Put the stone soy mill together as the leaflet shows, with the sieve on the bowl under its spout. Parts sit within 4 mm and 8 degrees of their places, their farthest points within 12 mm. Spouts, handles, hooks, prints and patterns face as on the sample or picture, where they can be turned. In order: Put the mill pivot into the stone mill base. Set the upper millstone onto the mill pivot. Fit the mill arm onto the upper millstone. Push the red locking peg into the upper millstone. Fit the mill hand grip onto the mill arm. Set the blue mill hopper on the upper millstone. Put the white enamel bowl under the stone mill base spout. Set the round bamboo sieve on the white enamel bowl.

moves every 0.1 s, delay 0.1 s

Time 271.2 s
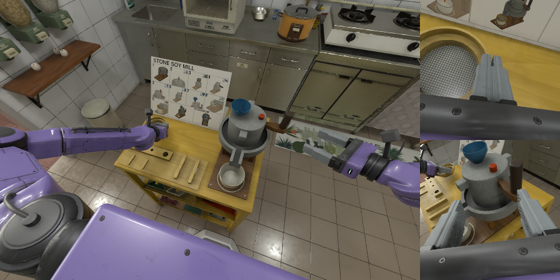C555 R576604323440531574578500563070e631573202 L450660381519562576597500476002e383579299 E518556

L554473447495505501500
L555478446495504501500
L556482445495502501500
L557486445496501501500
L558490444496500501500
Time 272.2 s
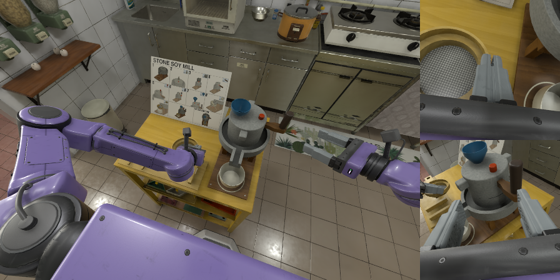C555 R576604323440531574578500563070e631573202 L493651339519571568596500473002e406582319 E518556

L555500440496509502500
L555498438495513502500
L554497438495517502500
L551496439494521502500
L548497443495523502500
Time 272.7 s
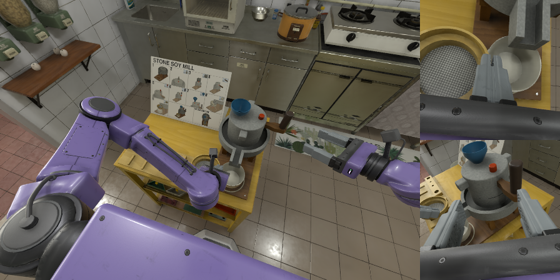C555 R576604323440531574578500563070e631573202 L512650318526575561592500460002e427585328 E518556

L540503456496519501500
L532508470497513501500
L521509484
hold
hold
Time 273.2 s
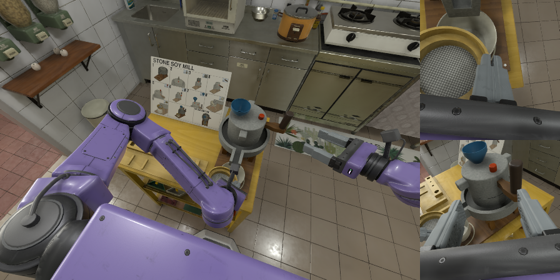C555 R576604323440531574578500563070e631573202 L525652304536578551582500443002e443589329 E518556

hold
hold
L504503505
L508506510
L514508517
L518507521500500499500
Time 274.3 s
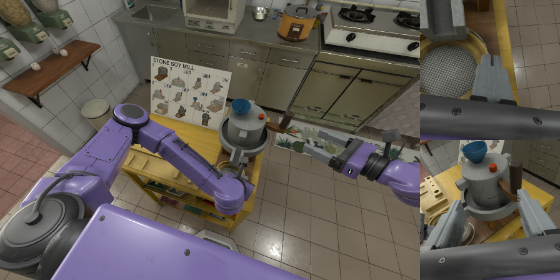C555 R576604323440531574578500563070e631573202 L534655314538576553582499443002e445593328 E518556

L505511504514500491500
L501511501513500492500
L500509499510500493500
hold
L499503499503500498522
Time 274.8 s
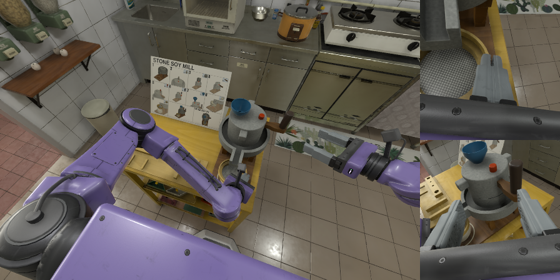C555 R576604323440531574578500563070e631573202 L536659316545562564582499443002e448596327 E518556

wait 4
L500500500
hold
hold
L497496493
L491490486
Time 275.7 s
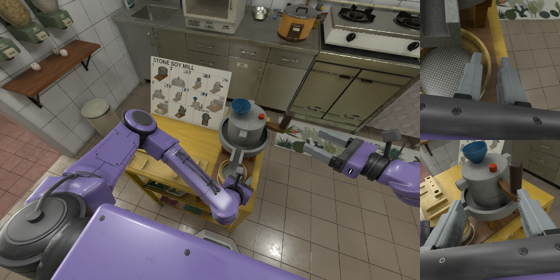C555 R576604323440531574578500563070e631573202 L536660315546561565582500443024e448596326 E518556

L480482480501498499500
L469477480501496499526
L454478495502491499500
L443482515503487499500
L438488535503483499500
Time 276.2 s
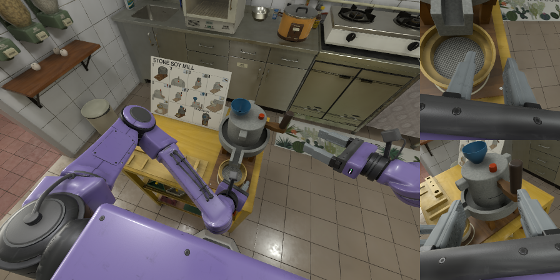C555 R576604323440531574578500563070e630573202 L526653310543559568584499446050e444590328 E518556

L437494547503482499500
L438501553503483499500
L439507552503486499500
L439515544504492499500
L440521533504499499500e428495473
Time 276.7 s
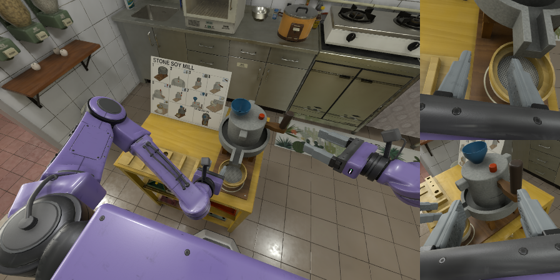C555 R576604323440531574578500563070e631573202 L505652326530557577593500463050e426585328 E518556

L448522519504504499500
L460520508503506499500
L476513502
L488507500
L496503500500501500500
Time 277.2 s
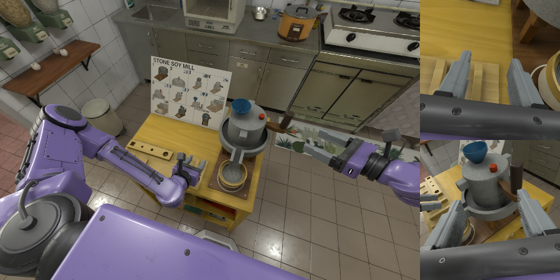C555 R576604323440531574578500563070e631573202 L487659334533552578592500461050e404584318 E518556

hold
hold
hold
hold
hold
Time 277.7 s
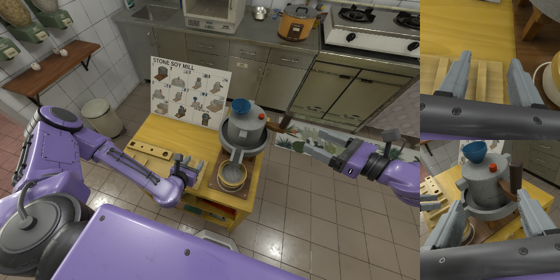C555 R576604323440531574578500563070e631573202 L486660334534552578592500461050e403584318 E518556

hold
hold
hold
hold
hold
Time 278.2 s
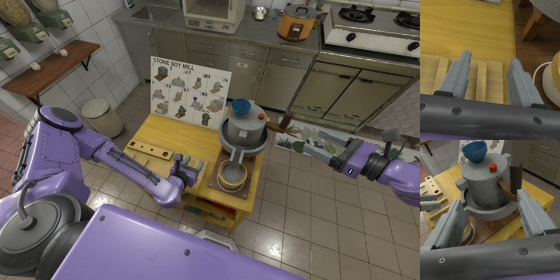C555 R576604323440531574578500563070e631573202 L486660334533552578592500461050e403584318 E518556

hold
hold
hold
hold
hold
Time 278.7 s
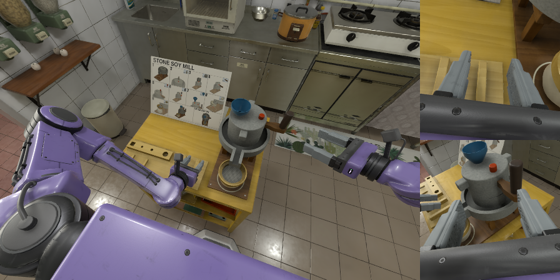C555 R576604323440531574578500563070e631573202 L486660334533552578592500461050e403584318 E518556

done
